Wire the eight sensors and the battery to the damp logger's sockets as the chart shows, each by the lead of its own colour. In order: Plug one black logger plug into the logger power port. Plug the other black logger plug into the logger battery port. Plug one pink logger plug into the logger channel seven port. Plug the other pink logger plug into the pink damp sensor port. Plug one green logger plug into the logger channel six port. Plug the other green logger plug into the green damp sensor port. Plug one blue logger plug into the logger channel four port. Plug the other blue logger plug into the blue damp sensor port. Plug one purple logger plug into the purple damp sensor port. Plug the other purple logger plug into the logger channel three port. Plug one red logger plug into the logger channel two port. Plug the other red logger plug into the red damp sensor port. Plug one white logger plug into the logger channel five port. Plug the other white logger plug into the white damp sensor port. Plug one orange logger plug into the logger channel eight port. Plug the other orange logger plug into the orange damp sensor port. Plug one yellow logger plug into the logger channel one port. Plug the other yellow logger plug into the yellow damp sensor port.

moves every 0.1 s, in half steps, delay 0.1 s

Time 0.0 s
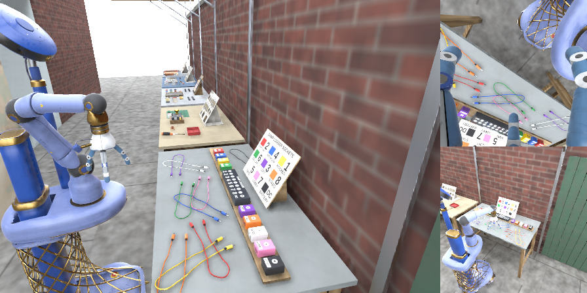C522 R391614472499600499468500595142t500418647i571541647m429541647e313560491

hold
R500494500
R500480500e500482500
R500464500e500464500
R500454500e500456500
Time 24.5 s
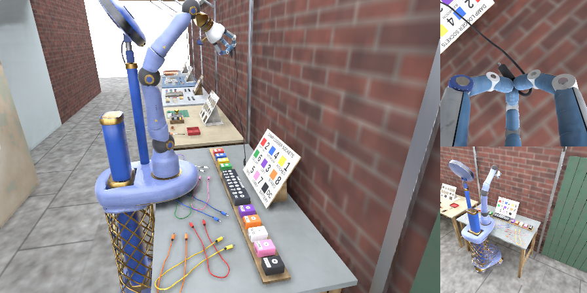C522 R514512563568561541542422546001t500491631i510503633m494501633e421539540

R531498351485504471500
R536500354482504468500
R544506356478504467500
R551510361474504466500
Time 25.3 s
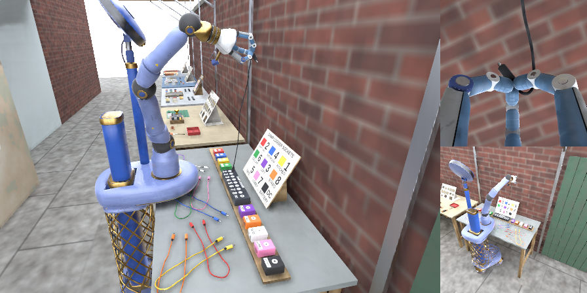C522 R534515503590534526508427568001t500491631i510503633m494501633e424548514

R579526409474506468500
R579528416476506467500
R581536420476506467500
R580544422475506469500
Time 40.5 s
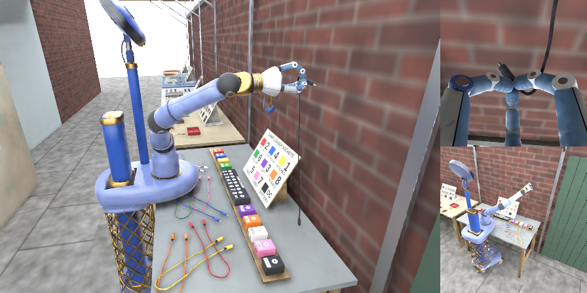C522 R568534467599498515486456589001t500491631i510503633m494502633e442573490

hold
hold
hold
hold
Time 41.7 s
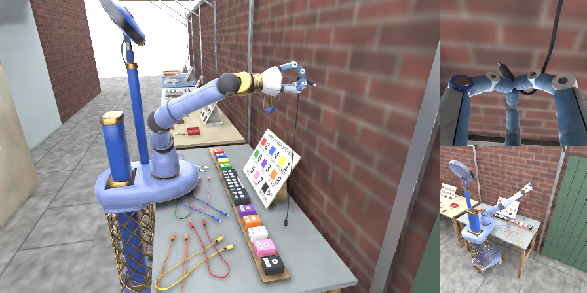C522 R568534467599498515486456589001t500491631i510503633m494502633e442573490

hold
hold
hold
hold
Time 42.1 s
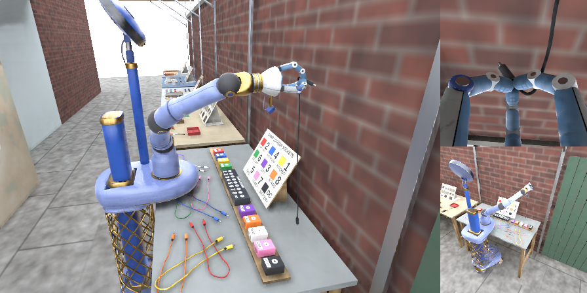C522 R568534467599498515486456589001t500491631i510503633m494502633e442573490

hold
hold
hold
hold
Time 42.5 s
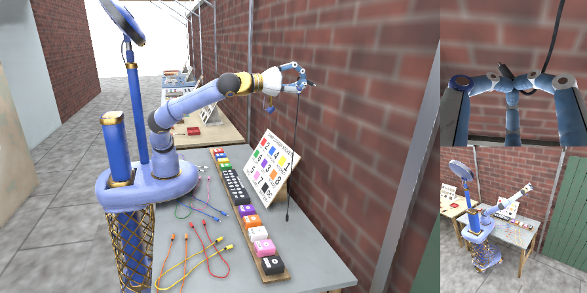C522 R568534467599498515486456589001t500491631i510503633m494502633e442573490

hold
hold
hold
hold
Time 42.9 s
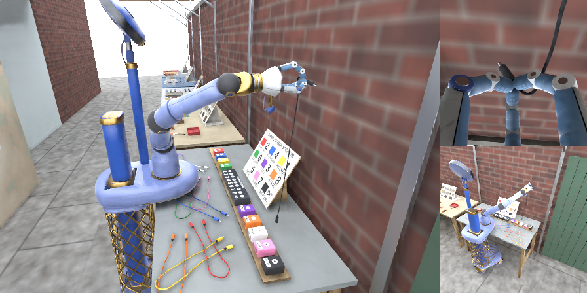C522 R568534467599498515486456589001t500491631i510503633m494502633e442573490

hold
hold
hold
hold
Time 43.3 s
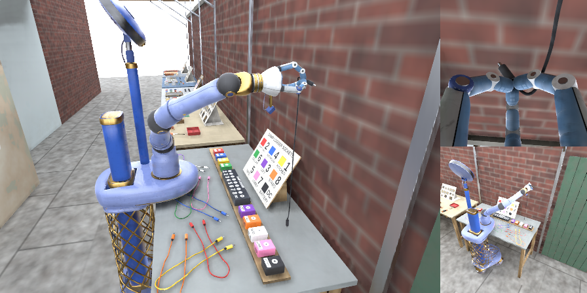C522 R568534467599498515486456589001t500491631i510503633m494502633e442573490

hold
hold
hold
hold
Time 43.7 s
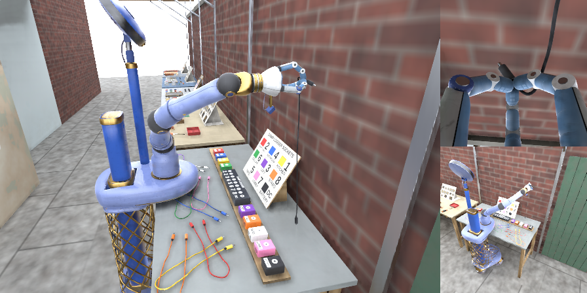C522 R568534467599498515486456589001t500491631i510503633m494502633e442573490

hold
hold
hold
R504508499502498500500
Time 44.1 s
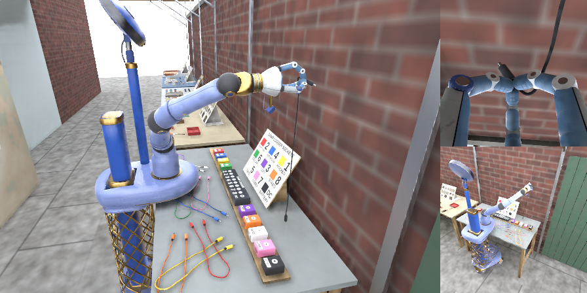C522 R568534467599498515486456589001t500491631i510503633m494502633e442573490

R509520498504496503500
R515538497505496505500
R519554496507496507500
R521572496510494514500
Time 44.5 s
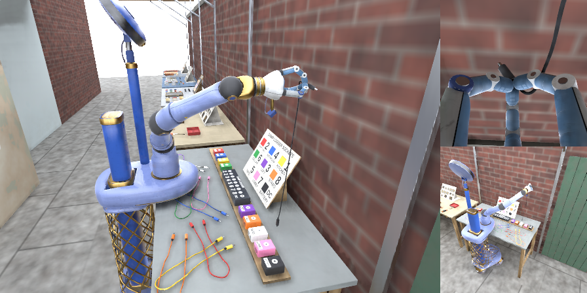C522 R570540467598500518484453587001t500491631i510503633m494502633e444576488

R519586498514492521500
R507592503521492530500
R494596509523494537500
R481600517526496544500
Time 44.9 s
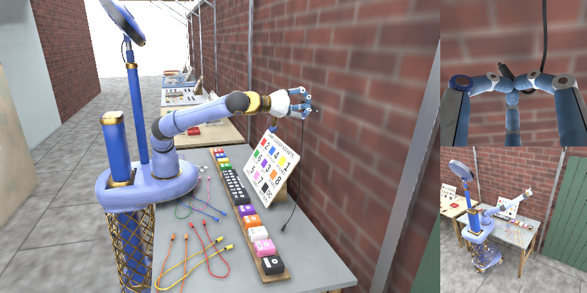C522 R573560467596515524490440579001t500491631i510503633m494502633e445579487

R471604523529496548500e488480510
R462606529529498550500
R452608536527498550500
R447610541523500547500
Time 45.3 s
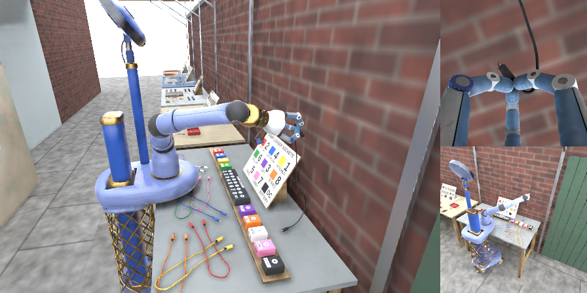C522 R567581472587538530509426566001t500491631i510503633m494502633e441576488

R444612546521502547500
R441608554518504544500
R438604557517504540500e470472517
R433604560512502533500e464474518
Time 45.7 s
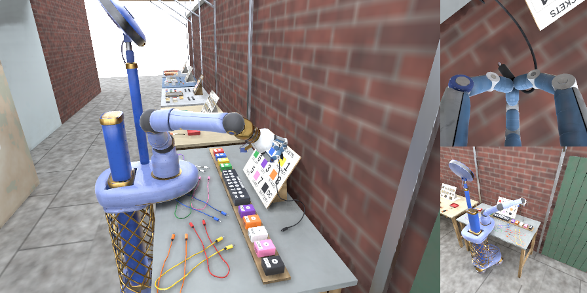C522 R552608483570561537539424551001t500491631i510503633m494502633e432570490

R431604562508502524500e457482512
R430600566505500515500e451490509
R433596571502500509500
R435596575
